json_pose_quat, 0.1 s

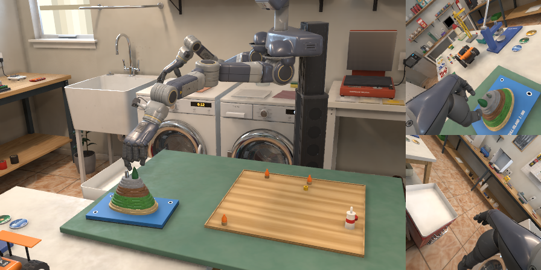R 540 -174 243, 0 0 -100, 100 0 0, 96, tips 15 -12 123, 21 106 124, 4 106 125, -13 107 122, -28 104 102. L 609 643 172, 6 1 -100, -62 -78 -5, 21, tips 15 -22 124, 15 -72 125, 6 -43 73, -10 -41 64, -21 -39 58. Base. Camera 403 1785 657, -1 -94 -33, -100 2 -3
{"right": {"position": [0.540, -0.174, 0.243], "rotation": [0.001, -0.707, -0.707, 0.001], "gripper": 0.096, "thumb": [0.015, -0.012, 0.123], "index": [0.021, 0.106, 0.124], "middle": [0.004, 0.106, 0.125], "ring": [-0.013, 0.107, 0.122], "little": [-0.028, 0.104, 0.102]}, "left": {"position": [0.609, 0.643, 0.172], "rotation": [0.016, -0.943, 0.330, -0.025], "gripper": 0.021, "thumb": [0.015, -0.022, 0.124], "index": [0.015, -0.072, 0.125], "middle": [0.006, -0.043, 0.073], "ring": [-0.010, -0.041, 0.064], "little": [-0.021, -0.039, 0.058]}, "base": [0.000, 0.000, 0.000]}

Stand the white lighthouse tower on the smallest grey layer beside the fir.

{"right": {"position": [0.541, -0.174, 0.243]}, "left": {"position": [0.577, 0.650, 0.185], "rotation": [0.013, -0.955, 0.297, -0.020], "middle": [0.006, -0.043, 0.074], "little": [-0.021, -0.039, 0.059]}}
